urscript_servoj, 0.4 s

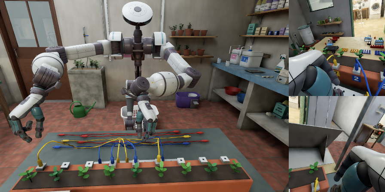R joints 106 51 -89 75 52 -59 79, 948 -439 221, 19 14 -97, 77 -64 5, 2, tips 22 42 153, 24 75 155, 9 54 93. L joints 88 22 -72 86 24 -84 106, 892 6 157, 26 -24 -94, -76 -65 -5, 3, tips 22 -42 153, 24 -75 155, 9 -54 93. Torso joints 481. Base. Camera 1457 -15 602, -92 5 -39, 5 100 0
servoj([1.8469, 0.8833, -1.5468, 1.3004, 0.8990, -1.0351, 1.3836]) # right
rq_move(250) # right
set_thumb([0.022, 0.042, 0.153]) # right
set_index([0.024, 0.075, 0.155]) # right
set_middle([0.009, 0.054, 0.093]) # right
servoj([1.5356, 0.3849, -1.2633, 1.4951, 0.4165, -1.4686, 1.8498]) # left
rq_move(250) # left
set_thumb([0.022, -0.042, 0.153]) # left
set_index([0.024, -0.075, 0.155]) # left
set_middle([0.009, -0.054, 0.093]) # left
set_torso([0.481])
set_base([0.000, 0.000, 0.0000])

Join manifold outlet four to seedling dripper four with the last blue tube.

servoj([1.9094, 0.9233, -1.6581, 1.4630, 0.7618, -1.1718, 1.3054]) # right
servoj([1.6264, 0.4559, -1.3575, 1.5780, 0.4633, -1.6083, 1.6366]) # left
set_thumb([0.022, -0.041, 0.153]) # left
